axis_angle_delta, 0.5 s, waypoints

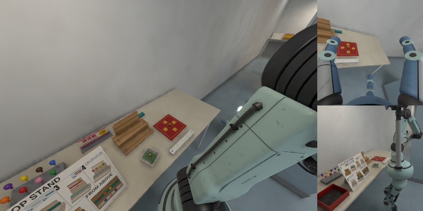R -17 -355 402, 85 -45 -26, -49 -87 -10, 142, tips 0 -82 147, 71 41 147, -71 41 147. Base. Camera 26 145 760, 52 -58 -63, -75 -67 0

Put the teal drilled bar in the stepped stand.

position: 0.0 0.1 0.0
base: 1.6 -6.4 -2.6
